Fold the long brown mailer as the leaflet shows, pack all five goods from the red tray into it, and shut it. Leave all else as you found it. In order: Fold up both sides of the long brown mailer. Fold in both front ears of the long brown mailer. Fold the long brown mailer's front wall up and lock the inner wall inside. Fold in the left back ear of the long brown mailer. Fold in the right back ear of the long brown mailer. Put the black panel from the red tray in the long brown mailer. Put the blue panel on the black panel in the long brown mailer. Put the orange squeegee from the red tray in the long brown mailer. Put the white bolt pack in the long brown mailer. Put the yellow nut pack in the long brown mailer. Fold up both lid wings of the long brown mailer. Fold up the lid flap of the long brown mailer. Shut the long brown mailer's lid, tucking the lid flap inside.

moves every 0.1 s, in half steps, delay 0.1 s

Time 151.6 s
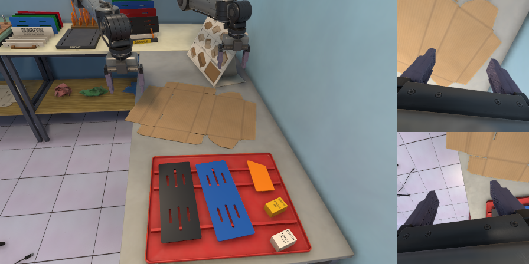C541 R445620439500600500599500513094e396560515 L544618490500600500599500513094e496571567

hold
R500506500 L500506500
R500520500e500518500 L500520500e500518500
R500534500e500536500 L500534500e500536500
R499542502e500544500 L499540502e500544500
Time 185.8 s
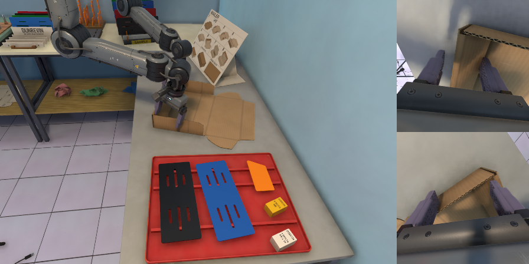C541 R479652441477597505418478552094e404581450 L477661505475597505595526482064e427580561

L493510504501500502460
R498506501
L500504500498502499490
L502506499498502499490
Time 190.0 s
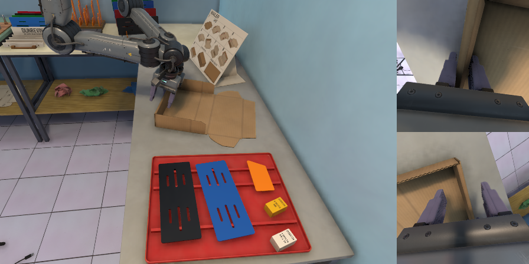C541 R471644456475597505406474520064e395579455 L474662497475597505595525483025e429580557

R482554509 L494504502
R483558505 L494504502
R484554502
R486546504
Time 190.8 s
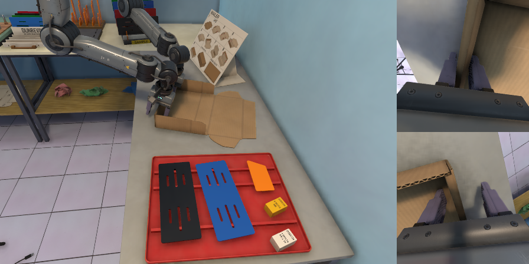C541 R466662458474596506405474518064e394579453 L474662497474597505595526483025e430580557

hold
R498502501500500500460
R498502501500500500460
R498502501501500502460
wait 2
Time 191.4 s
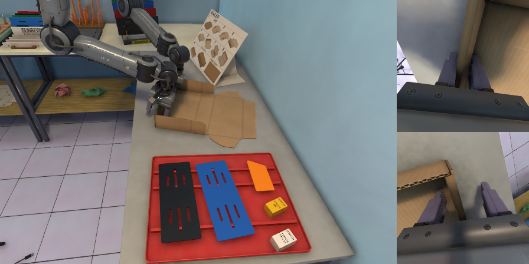C541 R466662458474596506405474518056e395579453 L474662497474596505595526483025e430580557

R498500499500500500462
hold
hold
R498500501
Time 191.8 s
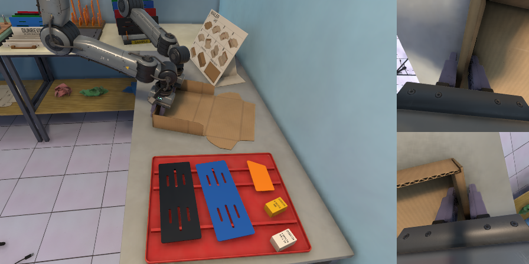C541 R466662458475597506405475518024e394579453 L474662497473596506594528481024e430580556

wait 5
R496500501501500504523
hold
hold
hold
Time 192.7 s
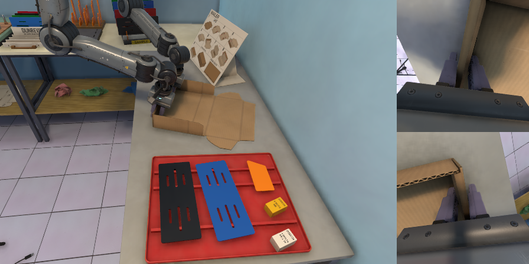C541 R466662458476597506405475519027e394579453 L474662497473596506594528481024e430580556

hold
hold
R508478498
R519440495
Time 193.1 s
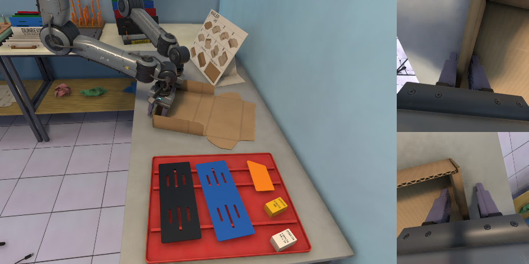C541 R466662458474596506405473518046e394579453 L474662497473596506594528482024e430580556

R534428497499498496500
R551446505496498486500
R546476509496500485500
R522504505
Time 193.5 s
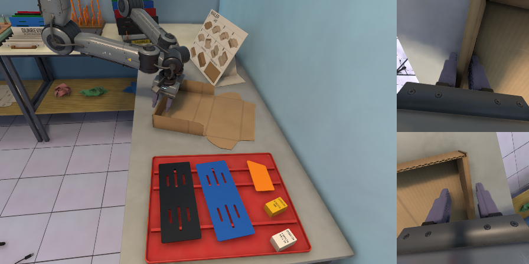C541 R474649458481598505404480518046e396579453 L474662497473596506594528481024e430580556

R505522503
R501526502
R501526502
R499526502
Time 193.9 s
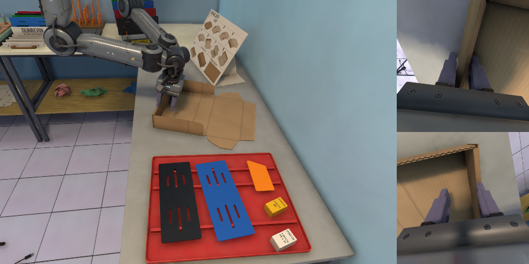C541 R476650458481598504404480518049e398580453 L474662497473596506594528482025e430580556

hold
hold
L501502502501498504508
L499506502
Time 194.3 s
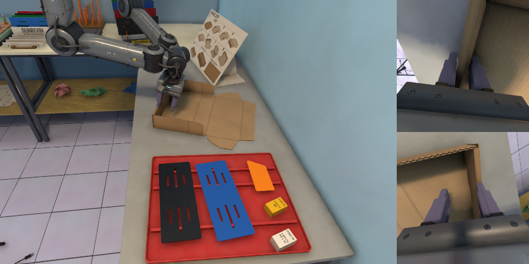C541 R476650458479598504404479518049e399580453 L474662497473596506594528482025e430580556

L499510502
L499514502
L501512502501500502500
L501510502501500502510
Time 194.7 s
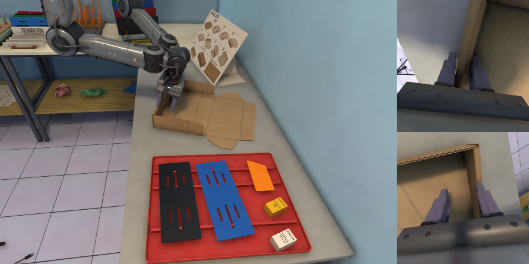C541 R476651458479598504404479518049e399580453 L474663497472596506594529482027e430580555

L501504504
L501492502500500500510
L502492501
L504490501
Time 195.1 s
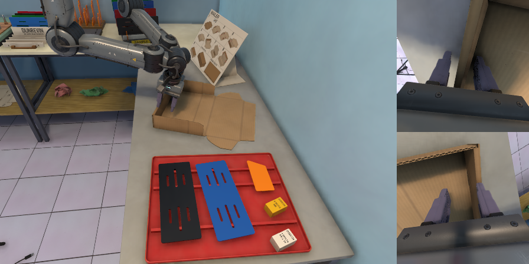C541 R476651458479598504404479518049e399580453 L474663497472596506594529482046e430580555

L512458499
L525428500
L542434520498498492500
L553460538498498486500
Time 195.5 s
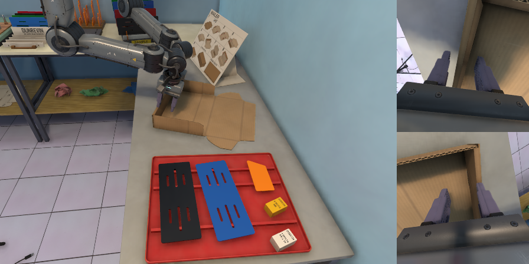C541 R476651458479598504404479518049e399580453 L478652496473596505594528482046e430580558

L538494535499500490500
R499524502 L519516518498500494500
R499526502 L504526507
L501528504
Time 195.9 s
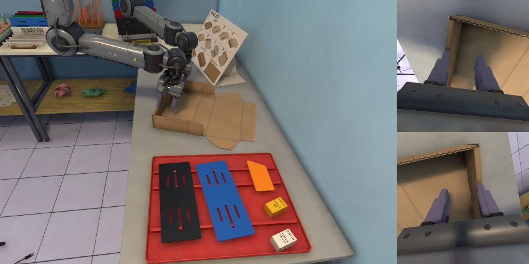C541 R476651458479598504404479518049e399580453 L485651502479598504596521482046e431580560

L499526504
R497520503500502492540 L500520506
R497492503500506492540 L506494509500492494500
R498464507497514490540 L520468513502480491500
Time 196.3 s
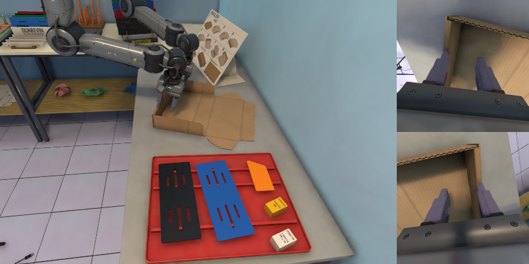C541 R476650458479598505404479519047e398580453 L485651502477597505596524483047e431581560

R496460516494546491540 L551466522505450488500
R494480522490580492540 L577482527507422488500
R491496529490594492540 L592496534509408487500
R489500530490598494500 L595500537509404487500
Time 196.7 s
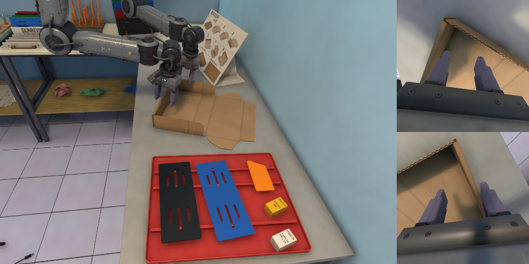C541 R475644462488599506420486559076e391579452 L498646508483599501595516528046e436581561

R489500530488600495500 L595500539509404487500
R489500528488600495500 L595500539510404489500
R491502527490600494500 L595502539510404489500
R492502525490592494500 L588502537510410489500
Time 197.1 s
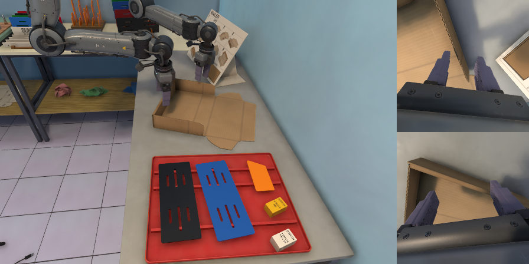C541 R472644469496600504484495599094e388578444 L519646517492600499550505586046e447580558

R493500514493556498500 L552500524506444492500
R497500503498520499500 L516500506
hold
hold
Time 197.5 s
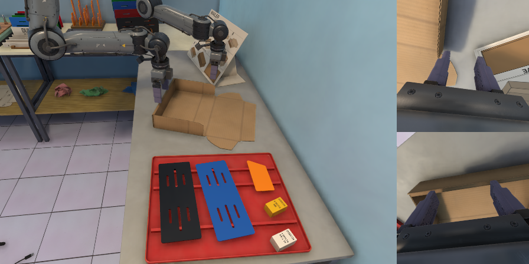C541 R471644471500600501519499598094e389578439 L528646521497600501518500598046e451579557

R502514501 L505522497499502498500e501496481
R502530501500500500500 L508544492499504496500
R502536499500502500500 L504544484499504496500
R502532499 L503532479499504496500
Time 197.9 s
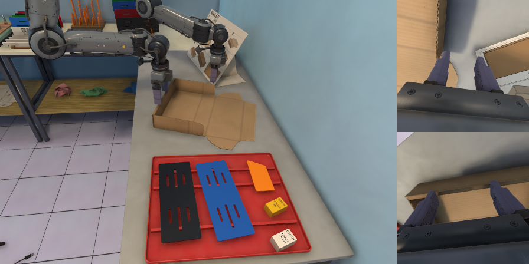C541 R471648472500600501519499598094e389578444 L529652520498600500520500598046e451578552

R501522502 L500516467
R499522502 L492506463
L479500458
L463500460e482506501
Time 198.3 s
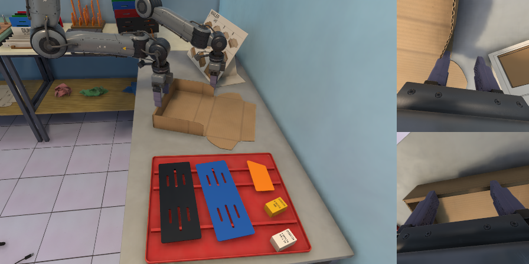C541 R471649471499600500520500598094e390578443 L528655512500600500521500598045e451577548

L446500475e467510517
L438500494500500500461
L443500513
L451500525
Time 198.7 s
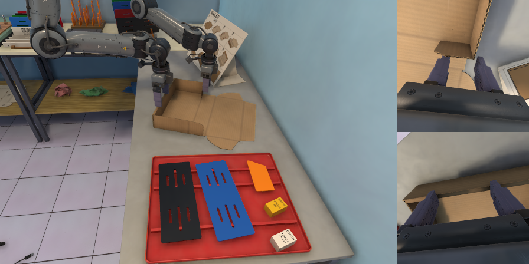C541 R471649471499600500520500598094e390578443 L517655507500600500521500598045e443579552

L465500526
L482500519
L492500508
hold
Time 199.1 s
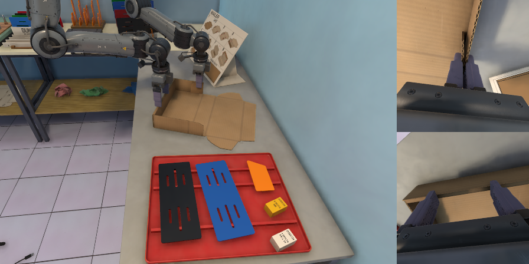C541 R471649472499600500520500598094e390578443 L511655512501600500521500598007e438580556

hold
hold
L492500500501500502539
hold
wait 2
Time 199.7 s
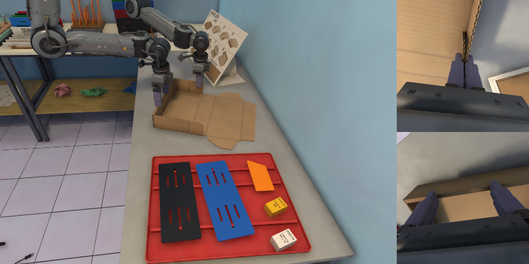C541 R471649472499600500520500598094e390578443 L511655512501600500520500598012e438580556

L496500501501502502500
hold
L501500502
hold
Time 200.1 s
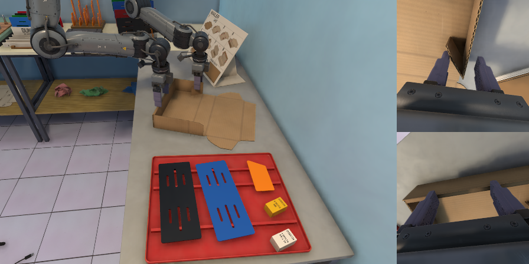C541 R471649472499600500520500598094e390578443 L510655512500600500521500598046e438580556

L501500502
hold
L504500501
L518500491
R500518500500500500460 L534500481
R510496489500500500460 L548500479
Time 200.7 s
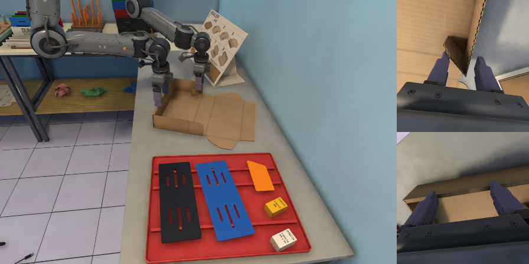C541 R471649472499600500520500598094e390578443 L513655510500600500521500598046e440580555

R519472478502500499460 L552500484
R516470483 L534498487e528494490
R505488495 L511498495e510500516
R497500503498500501464 Le503504526
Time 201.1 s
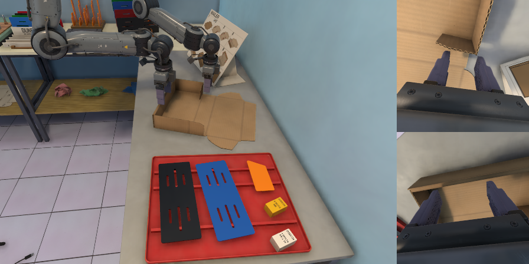C541 R474645468500600501520499598075e390578442 L522655506500600500521500598046e448578550

Le502504524
Le504502522
R501500498 Le505502519
Le509502518
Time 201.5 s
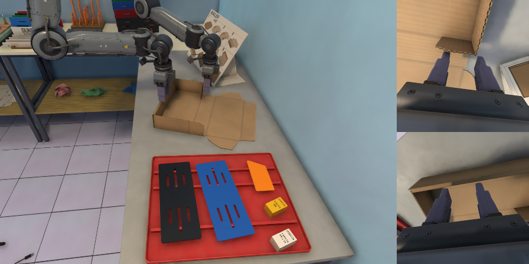C541 R474645468499600500520500598046e391578441 L521655507500600501521499598046e449579557

Le510500516
R505500495 L500504494500500500540e513498509
R530500463 L496516460500500500540e523494486
R555500427 L492526423498500501540e535486460
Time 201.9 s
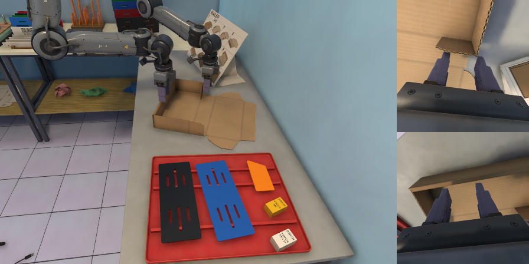C541 R477645466499600500520500598046e392579442 L521657504500600501521499598051e453579558

R569500409 L493528405498500501540e541480444
R570500411 L493528413500500500529
R568500414 L495528443
R566502412 L497526472
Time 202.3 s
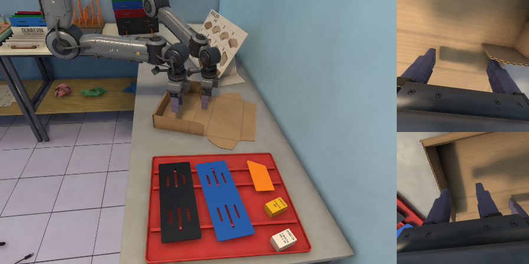C541 R492645446499600501520500598046e404581448 L520663486500600501521499598094e462574546

R568502412 L500526492e518490489
R566502414 L499524498e517492495
R559512425 L501518504
R545528443 L497518505
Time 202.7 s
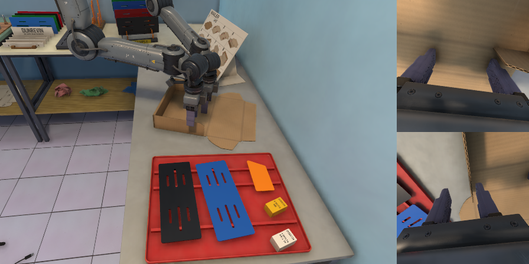C541 R507646428499600501520500598046e420580447 L520665484500600500521500598094e464572544

R525546471
R510554499
R507536527
R510510545e507498519
